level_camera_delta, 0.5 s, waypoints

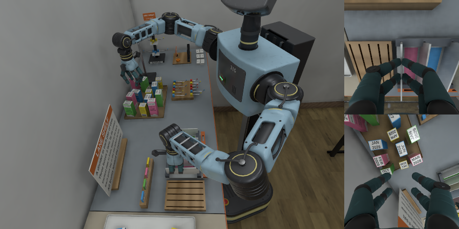R -274 600 890, 0 100 0, 87 0 -49, 41, tips 19 -29 131, 19 29 131, -19 29 131, -19 -29 131. L -69 779 464, 0 100 0, 7 0 100, 0, tips 19 6 130, 19 -7 130, -19 -7 130, -19 6 130. Base. Camera 1656, -8 70 71, 99 12 0

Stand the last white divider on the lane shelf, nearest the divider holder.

R500500499500500500501t500500499i500501501m500501501r500499501 L500516500500499501501t500477486i500533476m500535474r500466475 B500500500
